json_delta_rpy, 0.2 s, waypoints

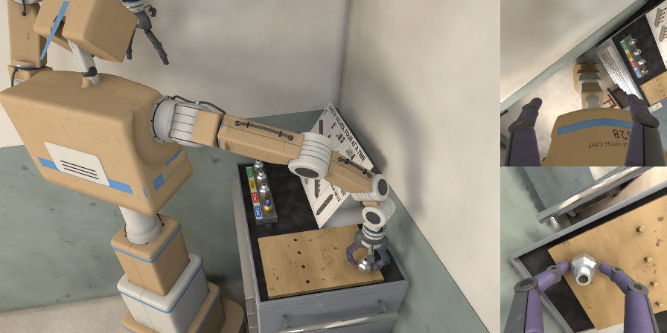R 141 -741 35, 0 0 -100, -9 100 0, 47, tips 0 -32 146, 0 32 147. L 296 60 535, 0 0 -100, 0 -100 0, 126, tips 0 75 146, 0 -74 147. Base. Camera -552 -729 941, 69 36 -63, 42 -91 -6

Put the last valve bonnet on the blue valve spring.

{"right": {"position": {"x": -0.5, "y": -0.5, "z": -0.9}, "rotation": {"roll": -0.1, "pitch": -0.1, "yaw": 0.0}, "grip": 0.38, "index": {"index_x": 0.0, "index_y": -0.1, "index_z": 0.1}}, "left": {"position": {"x": 0.0, "y": 0.1, "z": 0.0}, "rotation": {"roll": -0.1, "pitch": -0.1, "yaw": 0.0}}}
